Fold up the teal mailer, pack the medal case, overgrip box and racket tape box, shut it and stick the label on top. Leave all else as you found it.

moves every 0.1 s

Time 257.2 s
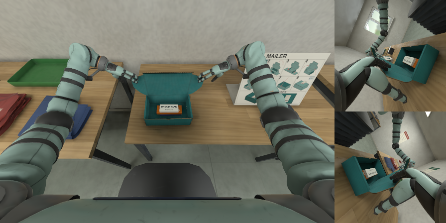C558 R550601359462591517411469466079t512493604i518585605m503585605e591582292 L452601358537591519410530532079t513507604i518415606m504415605e407585290 E500552

R477504505502487503500 L522503506502513497500
R466506500501492503500 L533506502501509497500
R462507495501497503500 L538507497501503497500
R475504495500499502500 L525504496
L509500497500500500500
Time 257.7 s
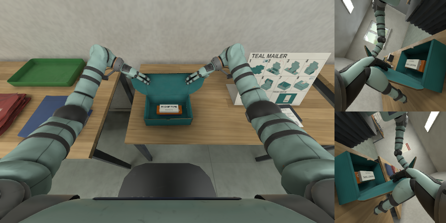C558 R534604360455588512419465453079t512493604i518585605m503585605e580582296 L467604359544589515417534544079t513507604i518415606m504415605e417585295 E500552

hold
hold
hold
Rt501500500
R500499497501504500500t500506500i500497500m500495500 L500499497501496500500t500495500i500504500m500505500
R500499495501509500500 L500498495501490500500
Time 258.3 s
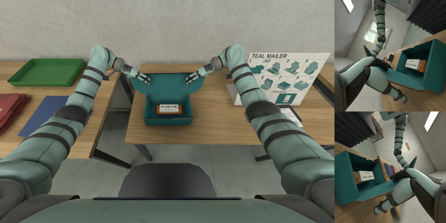C558 R534604359455588514418465455078t513495605i518584606m503585605e581583295 L468604358543589516416534542077t513506605i518416606m504416605e417586294 E500552

R500498494501513500500i500497500m500495500 L500498494501487500500t500495500i500504500m500505500e495519485
R499498494502515500500t500504500i500497500m500495500e506522483 L500498494502485499500t500496500i500503500m500505500
R500498494502516501500t501505500i500496500m500495500 L500498494502484499500t500495500i500504500
R501497494501516501500t501505500m500495500 L499497494501484499500t500495500m499505500
R501497494500517501500t501505500i500497499m499495500 L499497494500483499500t501495500i500503500
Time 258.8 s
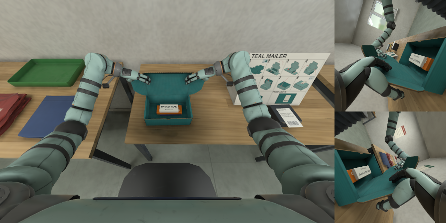C558 R534604358461588527408467478064t512503604i518578606m505581605e586594286 L468604356537588529407533518064t512498604i518423606m505420605e413597285 E500552

R500497494500518501500t501505500i500497499m499495500 L500497493500482500500t501495500i500503500m499505500
R500496493501519501500t501505500i500496500m499495500 L501497493501481500500t501495500i500503500m499505500
R500496493502519501500t501500500i500494500m499495500 L501497493502481499500t501500500i500503500m499505500
R498497493502519500500i500494500m499495500 L501496493502481499500i500503500m499505500
R497497493502519500500i500495500m499495500 L502497494503481500500i500504500m499505500e508516483
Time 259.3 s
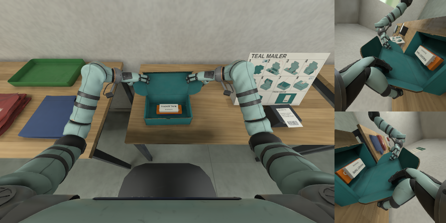C558 R534603355473587540407466511055t512506604i517571605m504576605e589603275 L467603354525587542407534485056t512495604i518427606m504425605e411605275 E500552

R497497493502518500500i500495500m499495500e492516483 L504498494503482500500m499505500
R496497493503517500500i500495500m499495500 L505497493502483500500i500504500m499505500
R495497493503513499500i500495500m500495500 L505497492502487501500i500504500m499505500
R494497491502508499500i500495500m500495500 L506497491502492501500i500504500m499505500
R494497490502502499500i500495500m500495500 L507497491502498501500i500505500m500505500
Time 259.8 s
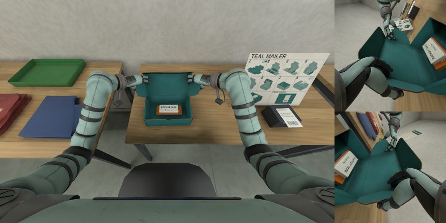C558 R533602352486586550412466534050t512504604i517564605m504568605e585610268 L469602351512586550414534463051t512496604i518433606m503433605e416612268 E500552

R493497491502497500500i500495500m500495500 L508497491502503501500i500505500m500505500
R493497492501495500500i500496500m500495500 L507497492502505501500i500506500m500505500
R493497493501494499500i500496500m500495500 L507497494501506500500i500506500m500505500
R493497494500492499500i500496500m500495500 L507497495500508500500i500506500m500505500
R494497495500491500500i500496500m500495500 L505497495500509501500i500507500m500505500
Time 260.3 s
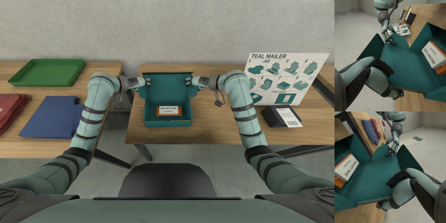C558 R529601348481585550409466524043t513503604i517557605m504560605e586610268 L473601347517584551410535472043t512497604i518441606m503440605e415611268 E500552

R497497496500492500500i500496500m500495500 L503497496500508500500i500507500m500505500
R498496497500494500500i500496500m500495500 L502497497500506500500i500507499m500505500
R499497498500496500500i500495500m500495500 L501497498500504500500i500507499m500505500
R500498498500497500500i500495500m500495500 L500498498500503500500i500506500m500505500
R501499498i500495500m500495500 L499499498500502500500m500505500
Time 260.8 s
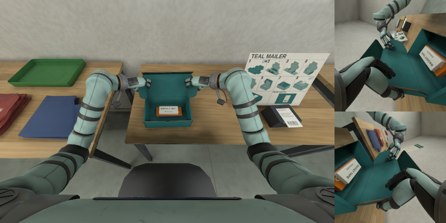C558 R528601347476585548407465514037t513503604i517551605m504553605e588608269 L474601346522584549408534482036t512498604i518451605m503448605e413610269 E500552

Ri500495500m500495500 L499499498i500505500m500505500
R501499499i500495500m500495500 Li500506500m500505500
Ri500495500m500495500 Lm500505500
Ri500495500m500495500 Lm500505500
Rm500495500 Lt500492500i500503499m500501499
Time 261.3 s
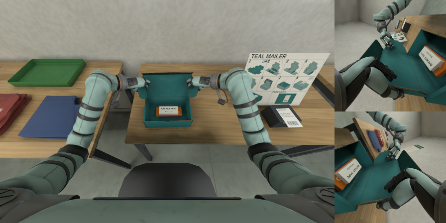C558 R529601347476585548407466514029t513503604i517544606m504545605e588608269 L474601346522584549408534482029t513498604i518458605m503455605e413610269 E500552

Rt501514500i500494497m500498499 Lt501481499i499509496m500503497
Rt501524498i499489494m500496497 L500498499t502471497i498514493m500505496
Rt502532495i499486492m500495496 Lt502471495i498514492m500506496
Lt502475494m501506498
Rt502522493i498490495m500491497 Lt502480494i498509495m501509499
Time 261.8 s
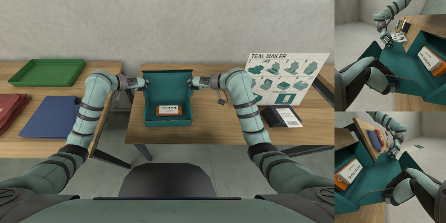C558 R529601347476585548407466514002t513522603i516533600m504539602e588608269 L474601346522584549408534482001t513479603i517468601m504462601e413609269 E500552

Ri498489494 Li498510494
Rm500491498 Lt503480493i498511493m501508498
Rt502513497i499493497m499494499 Lt503477492m501507497
Rt503516495i499493496 Lt503476492
Rt504519494i498492495m500493497 Li498510494
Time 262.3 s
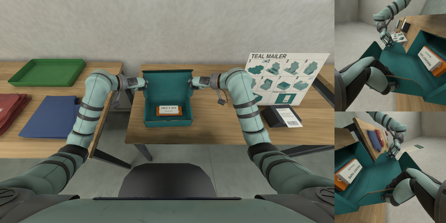C558 R529601347476585548407466514000t512521604i517531601m503537605e588608269 L474601346522584549408534482000t512479604i517469601m504465604e413609269 E500552

Rt504523493i498490494m502493496 Lm501507496
Rt504523492m501493495
Rt504527491
R498499497500499500500m501493495 L502499497
R491501491501498501500 L509501492501501499500t504476492m501508495
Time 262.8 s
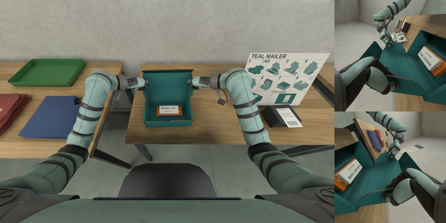C558 R528601347476585547407466514000t512522604i517531601m504536604e588608269 L474601346522584549408534482000t512479604i517469601m504465604e413610269 E500552

R487504486504497503500 L513504488504501498500e511512489
R492506484507496503500t505525491i498488492 L508505485508502497500e510516480
R499507483510496503500e492516476 L502506483510503497500e506515474
R501508484511496503500 L500507483511504498500e504513473
R501510485511496503500 L500509484511505498500e504512473
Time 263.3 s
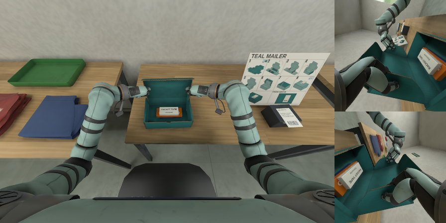C558 R525605340469576557408461502000t513522604i517533602m504535603e585615259 L477604339527576560408539492000t513479604i517467602m504467603e416617258 E500552

R501511486511496502500 L500511486511505498500
R501512487511495502500 L500512487511504498500i498512492
R501514488511495502500 L500513488511504499500
R501515489511495502500i497485491 L500514489511505499500
R501515490511495502500 L500515490511505499500
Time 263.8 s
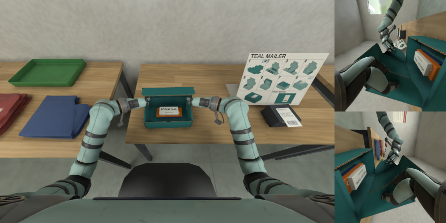C558 R526611334462561569410459486000t512522604i517534602m504535603e582621245 L477610333533561572409540508000t512479604i517467602m504467603e417621244 E500552

R501516492510495501500 L499516491511505499500
R501516492510495501500 L499516492510505500500
R500516492511495501500t508525491i497485490m500495497e489504484 L499516493510505501500
R500517493511494500500e489504487 L500517493511506501500t506476492i498514491e506502485
R500517494510494500500 L500518494511506500500
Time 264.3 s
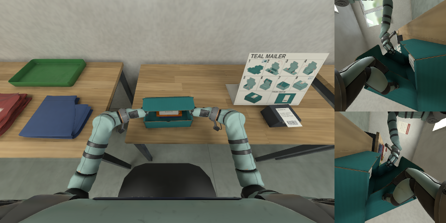C558 R527619329456546578411464471000t510522604i517533602m504535603e577623235 L476619328539546580409536523000t511479604i517467602m504467603e419623234 E500552

R500517496510494500500 L500517496510505501500
R500515497509495500500 L500515497509505501500
R500509498505497500500 L500509498
Rt511525491i497484490 L501504500501502500500t508476492m501506495
hold
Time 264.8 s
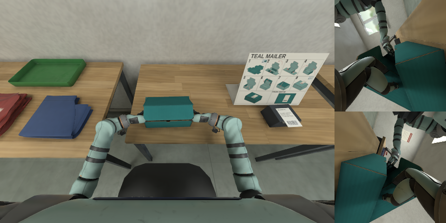C558 R528625328453535581412469463000t510522604i517534602m504535603e575624232 L476624327541535584410530532000t511479604i517467602m504467603e421624229 E500552

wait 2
Rt508517496i498489494m500497498 Lt506485496i498510494m501504497
Rt502504500i500498499m500499500 Lt501496500i500502499m500501500
Rt500499500i500501500m500501500 Lt500501500i500499500m500499500
Rt501499500i500501501m500502500 Lt500501500i500499500m500498500
Rt501499500i500502501m500502500 Lt501501500i500498500m500498500
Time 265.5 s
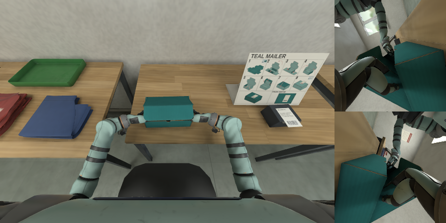C558 R527625328452535581413469462003t508519604i517535602m504535603e575624232 L476624327542535584410530532003t510481604i517465602m504465603e421624230 E500552

Rt501498500i500502501m500503500 Lt501502500i500497500m500497500
R499499500t502495500i500510501m501511501 Lt502504500i500489501m500490501
Rt504496500i500518501m500515501 Lt503503500i500484502m500486501
Rt505498500i500517501 L500498499t503501501i500485503m500487502
Rt505501500m499509501 Lt503499501m500489502
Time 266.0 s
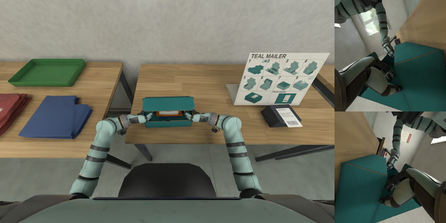C558 R527625328452536580413469462023t511514604i518550604m504549604e575624232 L476624327543536583411531533022t511486604i517451604m504452604e421623230 E500552

Rt504502501i500504501 Lt503497500i500495501
Rt501503501 Lt502497500
Rt500504501 Lt500496500
Rt500504500m500501500 Lt499496500
Rt499502500 Lt499495500
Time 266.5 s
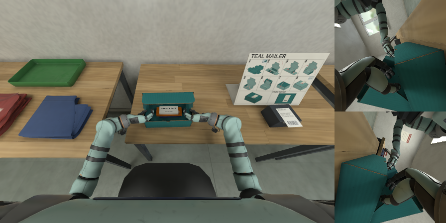C558 R527625328452536580413469462024t513518605i518554605m504554605e575624232 L476624327543536583411531533023t513482604i517446605m504446605e421623230 E500552

R503497496499500500500t499494500i500506500m500507501 L497498495499500500500t499503500i500493500m500493500
R512493485496500500500t499488500i500512500m500512501 L490494484496500500500t500510500i500487500m500487500
R522490478492500500500t500486500i500515500m500514500 L481490477492500500500t500516500i500483500m500484500
R529491483487500500500t500491500 L473491482487500499500t500518500i500482500m500482500
R532493493483500499500t500497500 L468493491484500499500t500519500i500482500m500482500
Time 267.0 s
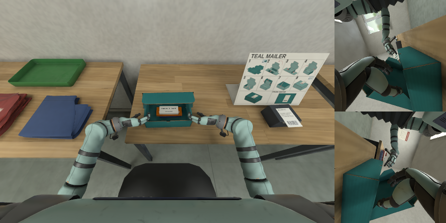C558 R536622321452546575413464466050t513506605i518568606m504568605e585621228 L468622320543546578411535528052t513494605i517429605m504429605e411620225 E500552

R531493500482501499500t500502500m500502500 L468495499482500500500t500516499i500485500m500483500
R526491502482504500500t500504500 L470494506482499502500t500509499e467483516
R517488504484508500500 L476491517484497505500i500496499
R510484506486511499500 L482489526485496508500
R505481507488513498500e511493508 L486488532486495510500
